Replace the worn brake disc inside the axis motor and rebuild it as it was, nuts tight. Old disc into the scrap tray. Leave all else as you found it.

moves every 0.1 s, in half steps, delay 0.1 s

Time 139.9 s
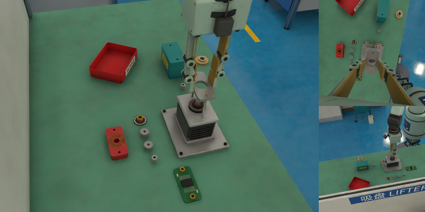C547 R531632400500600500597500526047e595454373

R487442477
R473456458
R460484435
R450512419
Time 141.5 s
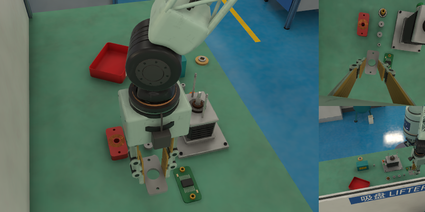C547 R500663350501600501596498526047e563477346

R499562496
R500544500
R501526502
R501514502
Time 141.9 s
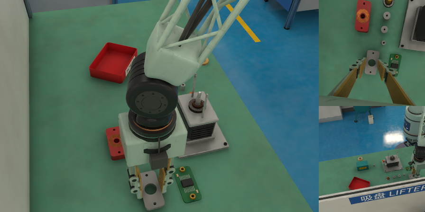C547 R500676349500600500596500526047e555487345

R501506502
hold
hold
R500502500500500500514
hold
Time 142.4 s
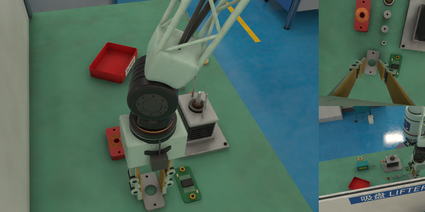C547 R500677349500600500596500526047e554488346

hold
hold
R500500500
R500486500
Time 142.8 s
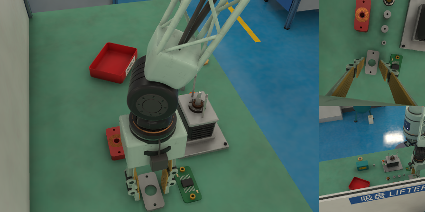C547 R500677349500600500597500526061e554488345

R501466502
R504436505
R505414509
R512400519
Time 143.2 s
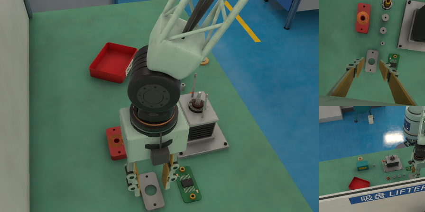C547 R500670349499600500597501526061e558482346

R516400528
R523404540
R529410548
R535418559
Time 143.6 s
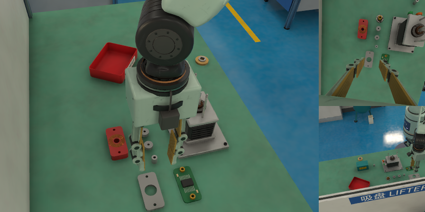C547 R503649355499600500596501526061e572468348

R540426565
R543434573
R547440577
R548450582
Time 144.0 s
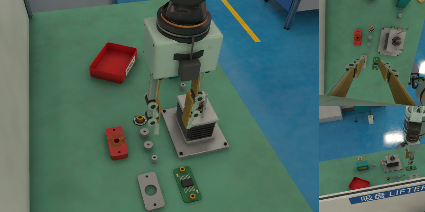C547 R512632369499600499596502526061e587456355

R550460585
R553472588
R554486590
R547508577
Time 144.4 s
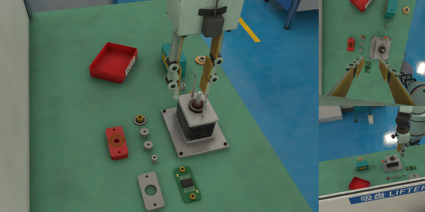C547 R523623387499600499596502526061e598450364

R535530559
R518554534
R508568514
R500576503
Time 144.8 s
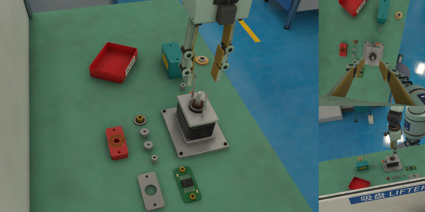C547 R530628399499600498597501526061e599451373

R500576500
R500572500
R500564500
R502548499
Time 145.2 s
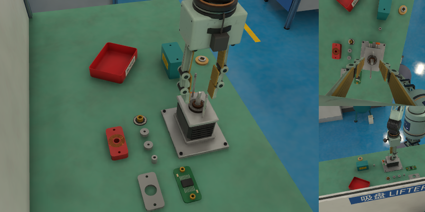C547 R530645400500600499596500526061e588460377

R503530500
R501512502
hold
hold
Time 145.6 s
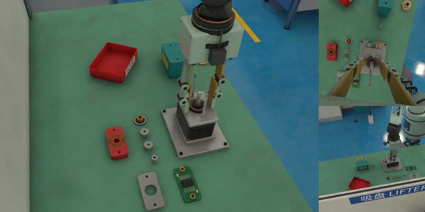C547 R531652400500600500596500526061e583464378

R500500500500500500481
hold
hold
hold
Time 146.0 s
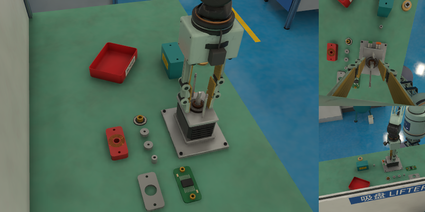C547 R530652400500600500596500526048e583464378

hold
hold
R500498500500500500493
R500486500500500500504
R500468500
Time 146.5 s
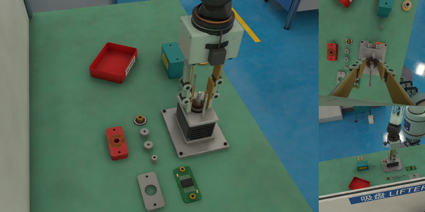C547 R530652400500600500596500526046e584464378

R500452500
R500444500
R500442500
R500440500
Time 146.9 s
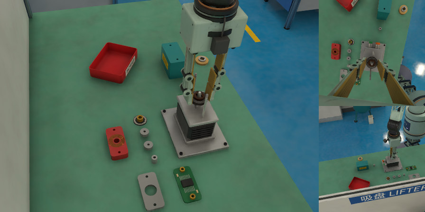C547 R530643400499600500596500526046e590459376

R500442500
R500442500
R487448513500496500500
R472454529500490500500
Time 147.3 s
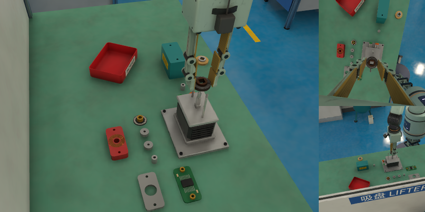C547 R530630400499600500596500526046e598452373

R454476551499488498500
R439498568499488498500
R429520578500488500500
R427530579502488503500
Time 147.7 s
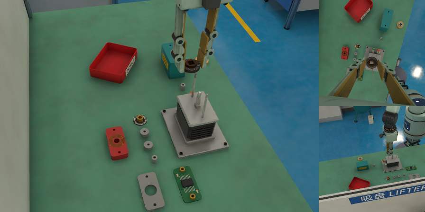C547 R521624410501600499594500534046e596454377

R429536578504488505500
R429538578504488505500
R429542578504488505500
R430546577504486505500
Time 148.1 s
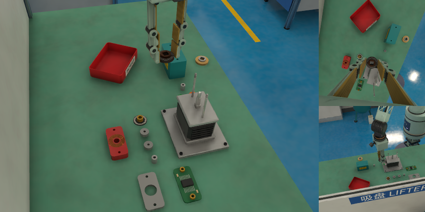C547 R506630426502600498590499543046e584468388

R432548575505486504500
R432548575504488505500
R431550574504488505500
R433552574504488505500
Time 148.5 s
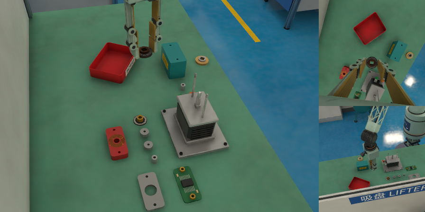C547 R491640443502600498586499551046e573484399

R433554574504488505500
R433556574504488505500
R434558571504488505500
R436558567504488505500
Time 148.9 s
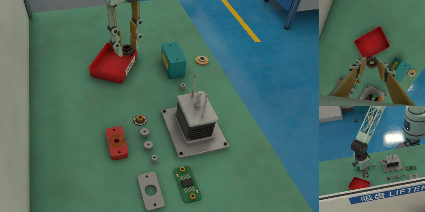C547 R477650458502600498581499559046e563505409

R449548555504490505500
R465538537504492505500
R482522519
R493510508
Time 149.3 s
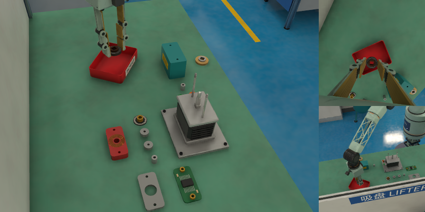C547 R466660470502600498576500565046e556524416

R498502501502500503500
hold
hold
R502514499
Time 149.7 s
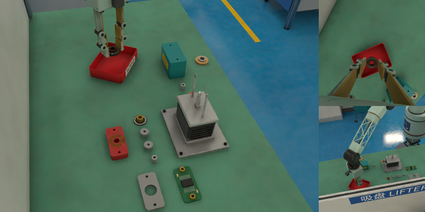C547 R465661471500600500576500566046e556524416

R502526499
R500542500
R502548499
R502546499
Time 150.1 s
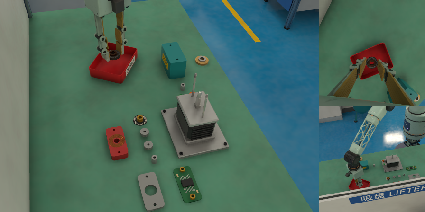C547 R466666471500600500576500565046e555527416

R502538499
R500526500
R500518500
R500508500
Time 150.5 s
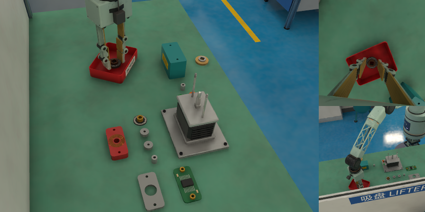C547 R466675471500600500576500565046e553532417

hold
hold
R500500500500500500514
hold
hold
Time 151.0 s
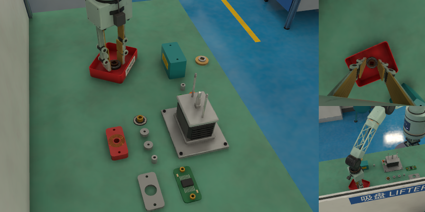C547 R466676471500600500576500565046e553532417

hold
hold
hold
R500494500
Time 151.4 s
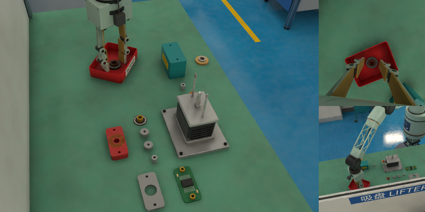C547 R466676471500600500576500565061e553532417

R500478500
R500456500
R500432500500502500500
R508420501500508500500
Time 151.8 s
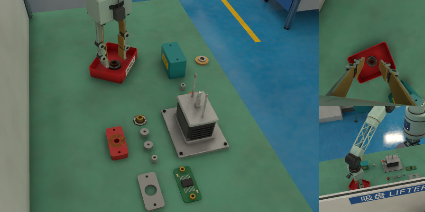C547 R466669471500600500576500565061e554529417

R530420502499518498500
R553430507499528498500
R577446511499534498500
R593462512499534498500
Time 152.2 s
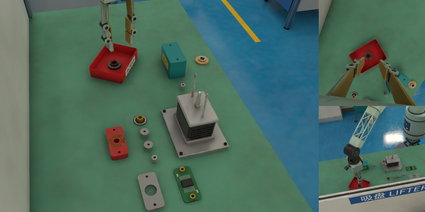C547 R474653472499600501585500553061e561514415

R599476514499534498500
R602486515498534497500
R602494515498534497500
R602500515498534497500
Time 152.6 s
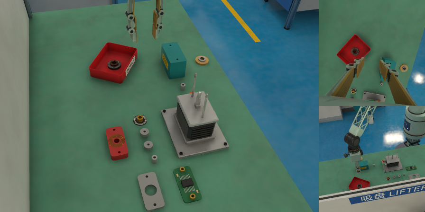C547 R495649475498600501596501529061e573497417

R604504513499534496500
R602512515499532496503
R602518515498532497500
R599526514498534497500
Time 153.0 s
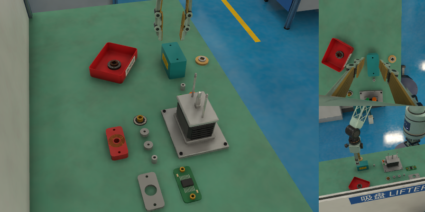C547 R518650477498600501600502504061e585487420

R597532514499534496500
R590542512499534496500
R581554510499532496500
R563560510500528497500
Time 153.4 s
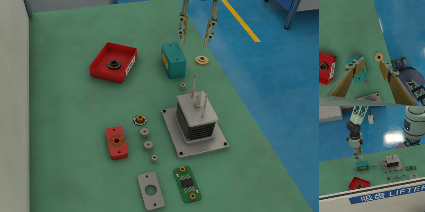C547 R538658480499600500598501478064e593483425

R536554505500522497500
R516536501500514497500
R503516500500506497500
R500504500
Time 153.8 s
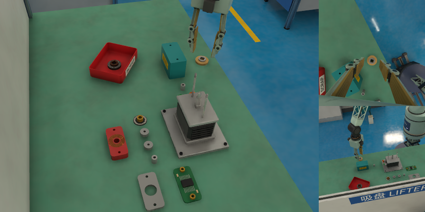C547 R545668481499600500593501464064e594488431

hold
hold
R499510498500496500500
R499524498500494500500
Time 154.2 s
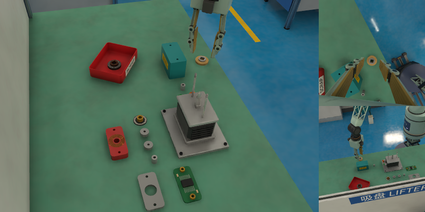C547 R545668481500600500593500464064e594488431

R499534498500496500500
R499534498500498500500
R500528500
R500520500
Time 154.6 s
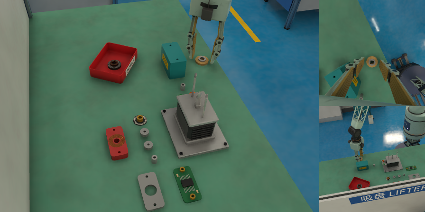C547 R545675481500600500594500467064e591492433

R500508500
hold
hold
R502500499500500500478
hold
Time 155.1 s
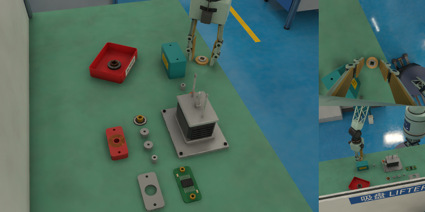C547 R545677481500600500594500467064e590494434

hold
hold
hold
hold
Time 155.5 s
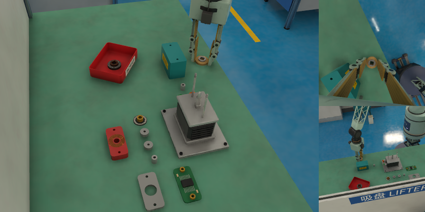C547 R545677481500600500594500467047e590494434

R500496500
R500480500500498500493
R498458494500496500504
R495436474500492500500
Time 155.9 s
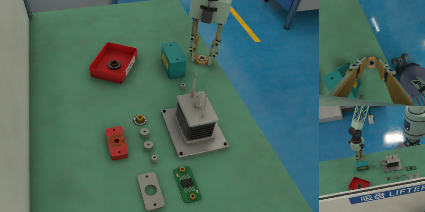C547 R545675481500600500595500468047e591493433

R492422451500486500500
R489418433499484498500
R486422423499482498500
R485428418498482497500
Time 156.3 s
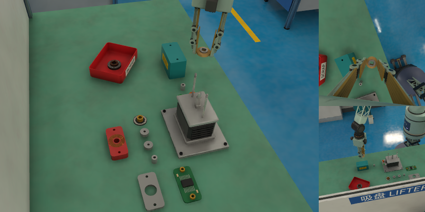C547 R543660471499600501597501476046e595480423

R485430415496482498500
R484434414496482498500
R484438411496482498500
R483438407496482498500
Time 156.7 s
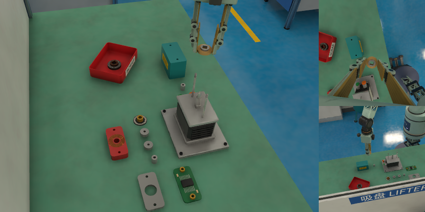C547 R540644453499600502599501490046e597467407

R483440407496482498500
R483444407496482498500
R482448405497482500500
R483452402496484498500
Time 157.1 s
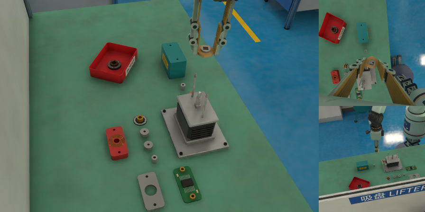C547 R537631433500600502600500503046e601456391

R482456398494484499500
R480468399494482499500
R484484404496482498500
R486510423497484500500
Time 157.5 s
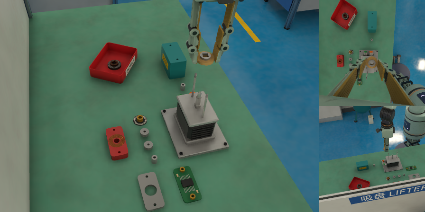C547 R533622412500600502599500516046e604449376

R490534447496484501500
R493550475
R498556494496496501500
R498552501
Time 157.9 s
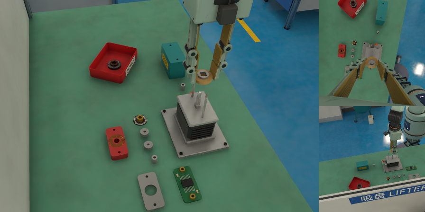C547 R531627400500600501596500526046e599451371

R500542500
R500524500
hold
hold
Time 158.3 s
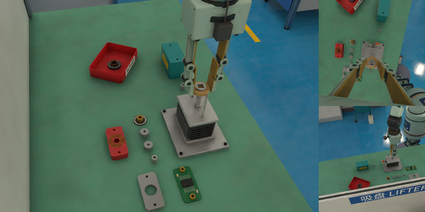C547 R530636400500600500596500527046e594455374

hold
R500510500
R500520500
R499526498
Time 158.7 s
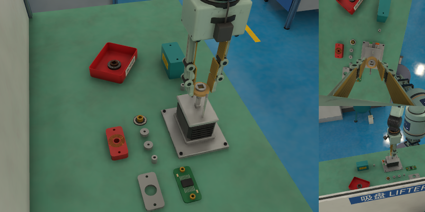C547 R531637400500600500596500527046e593455374

R502522499
R500512500
hold
hold
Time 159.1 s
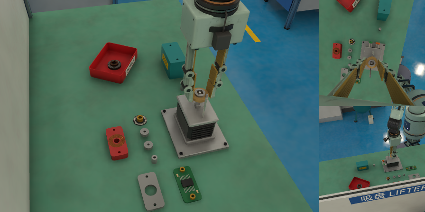C547 R531642400500600500596500527046e590458375

R500500500
R500506500
R500510500
R500512500
R500510500
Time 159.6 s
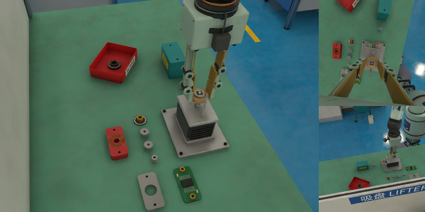C547 R530643400500600500596500527046e590458376

R500510500
R500510500
R500510500
R500510500
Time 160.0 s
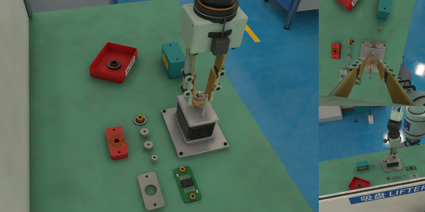C547 R531645400500600500596500527046e588460376

R500510500
R500512500
R500512500
R500512500
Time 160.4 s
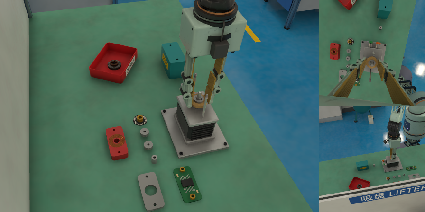C547 R531647400500600500596500527046e587461377

R500510500
R500510500
R500500500
hold
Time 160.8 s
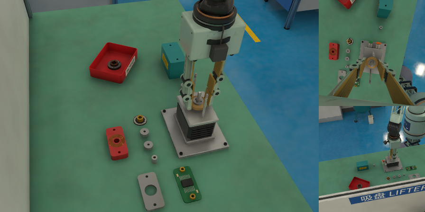C547 R531649400500600500596500527046e585462377

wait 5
R498502501
hold
R498504501
hold
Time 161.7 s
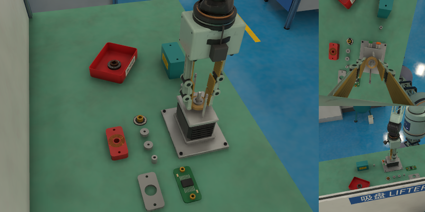C547 R531649400500600500596500527046e585462378

R500506500
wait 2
R501504502
hold
R500504503500494500500
R498504504500488500500
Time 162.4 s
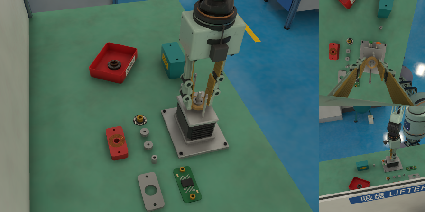C547 R531649400499600500596501527046e586462378

R497504502502490499500
R497504500502498499500
R496504498500506500500
R498504497498512501500
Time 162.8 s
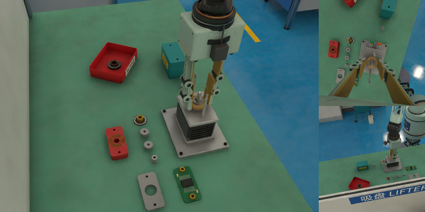C547 R530649400500600500595500532046e585462377

R500504497500516500500
R500504497501516502500
R502504499
R504504499
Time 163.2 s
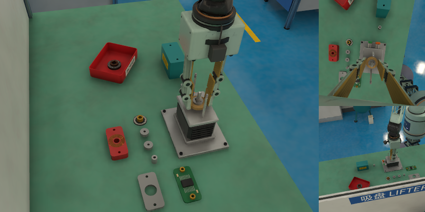C547 R530649400500600501598500522046e585462377

R503504500499494498500
R501504502500488497500
hold
R499506498
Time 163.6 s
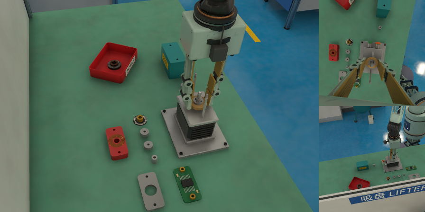C547 R531649400500600500597500526046e585462377

R499506498
hold
hold
R500508500
R500510500
